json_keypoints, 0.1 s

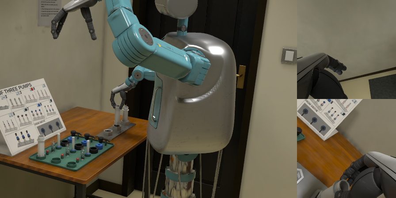R 243 -583 142, 1 0 -100, 87 -50 0, 20, tips 16 29 124, 22 64 125, 4 63 126. L 433 224 605, 0 0 -100, -100 0 0, 96, tips 15 12 123, 21 -106 124, 4 -106 125. Base. Camera 357 1535 761, -13 -96 -26, -99 11 7
{"right": {"points": [242.4, -583.0, 262.5, 225.9, -573.0, 142.4, 260.2, -592.8, 142.5], "thumb": [15.7, 29.0, 124.4], "index": [21.9, 63.9, 125.4], "middle": [4.2, 63.3, 125.6]}, "left": {"points": [433.4, 224.1, 725.0, 375.1, 224.0, 605.2, 491.1, 224.0, 604.9], "thumb": [15.2, 12.0, 123.1], "index": [21.2, -105.7, 124.2], "middle": [4.1, -106.2, 125.3]}, "base": [0.0, 0.0, 0.000]}

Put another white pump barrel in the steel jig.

{"right": {"points": [243.4, -583.4, 259.0, 232.3, -576.1, 139.1, 253.7, -589.4, 138.9], "thumb": [17.8, 44.8, 120.2], "index": [21.0, 54.0, 122.5], "middle": [4.6, 57.1, 123.4]}, "left": {"points": [433.6, 223.8, 725.0, 375.3, 223.7, 605.2, 491.3, 223.7, 604.9]}, "base": [-0.1, -0.1, 0.000]}
